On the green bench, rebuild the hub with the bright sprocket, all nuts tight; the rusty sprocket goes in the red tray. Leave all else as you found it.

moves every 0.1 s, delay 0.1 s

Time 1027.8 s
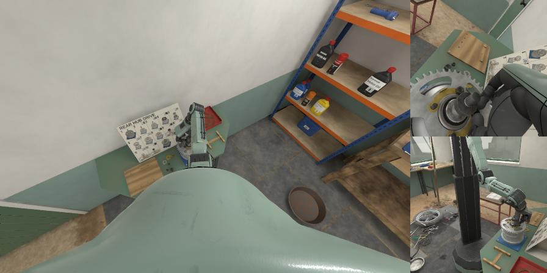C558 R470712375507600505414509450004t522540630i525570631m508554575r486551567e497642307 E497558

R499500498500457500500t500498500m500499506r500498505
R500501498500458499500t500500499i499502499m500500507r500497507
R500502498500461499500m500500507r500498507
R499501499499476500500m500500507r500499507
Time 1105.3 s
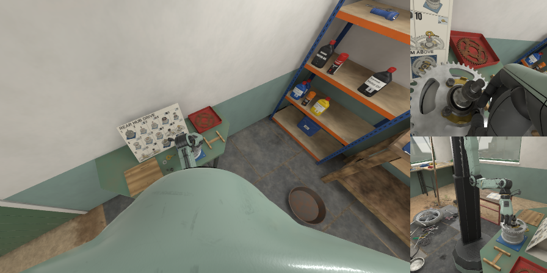C558 R485712361497600491536509593005t523539629i524574631m508552589r487548579e500663253 E497558

R500501500
hold
hold
R500500500500501500500t500503500i501497500
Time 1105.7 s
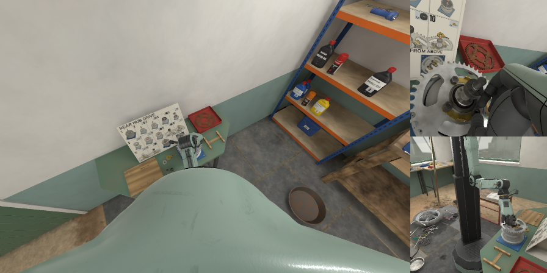C558 R485712361497600492532509594005t523539629i524574631m508553589r487548579e501664252 E497558

R500500500500502500500t500505500i501495500
Ri501495500
R500500500500502500500t499499500i500495500
R501500500500508500500t500498499i500497500
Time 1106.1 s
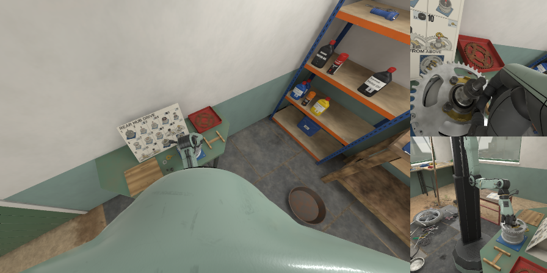C558 R485712361497600492535508593000t522542630i525569631m508553589r487548579e501664253 E497558

R501500500500514500500t500503498i500497498m500500499
R500501499500522500500t501507496i501495496m500500496r500500497
R499500498500530500500t501510495i501493495r500500496
R499500498500535500500m500500496
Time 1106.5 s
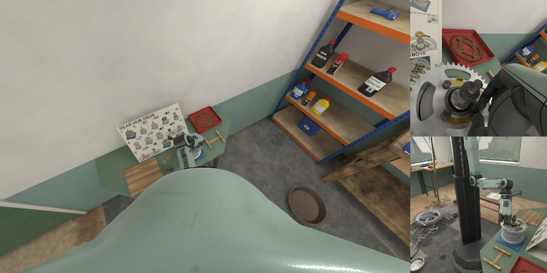C558 R485712360494600494563509577000t522541629i524568630m508553586r487548577e499663257 E497558

R499500499499538500500t501510496i502491496m500500496r500500496
R499500499499539500500m500500496
R499500499499541500500m500500496r500500497
R498500500499541500500m500500496r500501497
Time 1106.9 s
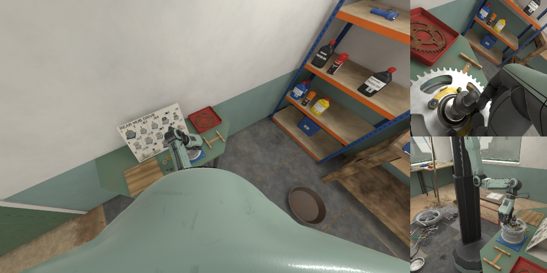C558 R484712360491600498596509528000t522541629i525568631m508553581r487548573e493660269 E497558

R499500500499528499500
Rt501510495i501492495m500500497r500501497
R500500501
R501500501m500501498r499501498
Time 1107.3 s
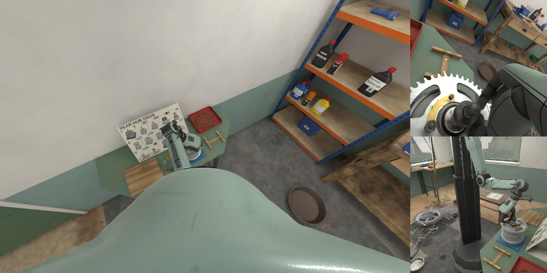C558 R484712359492600500600508503000t522541629i525568631m508553577r487549569e491658275 E497558

hold
hold
R501499501t501506497i501495497
R501497501500497500500t500501500i500499500
R501497502500483501500t500499500i500501500
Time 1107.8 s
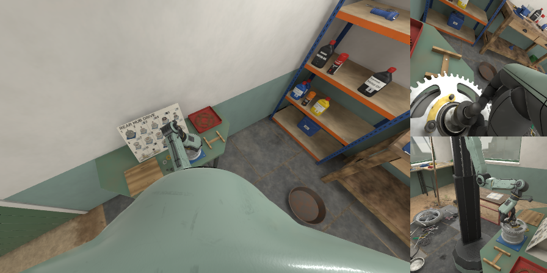C558 R484712359492600499600508504001t522541630i524568631m508554576r486550568e491659274 E497558

R502497502500467501500
R502498500500460500500t500498500i500503500m500499502r501499502
R500500500501460500500t500497500i499505500m500499506r501499506
R500501501501461500500t500499500m500500507r500499507
